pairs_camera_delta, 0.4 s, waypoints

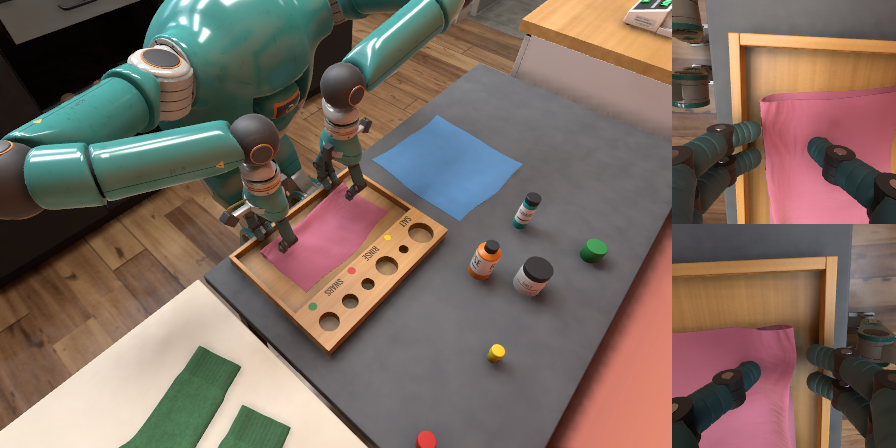R -118 26 755, -1 62 78, -73 -54 42, 34, tips 0 -26 145, 12 24 146, -12 25 147. L 8 -76 832, -1 62 79, 72 55 -42, 34, tips 0 26 146, 12 -25 146, -12 -25 147. Base. Camera 654, 1 -62 -79

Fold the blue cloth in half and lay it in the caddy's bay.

R: position x=+34 y=-50 z=-31 rotation rx=-0.2 ry=+0.3 rz=+0.4 grip=+6 thumb thumb_x=+0 thumb_y=-3 thumb_z=+0 index index_x=+0 index_y=+3 index_z=+0 middle middle_x=+0 middle_y=+4 middle_z=+0 | L: position x=+35 y=-49 z=-31 rotation rx=+0.1 ry=+0.3 rz=-0.2 grip=+5 thumb thumb_x=+0 thumb_y=+3 thumb_z=+0 index index_x=+0 index_y=-3 index_z=+0 middle middle_x=+0 middle_y=-3 middle_z=+0 | base forward=+0 left=+0 turn_left=+0.0
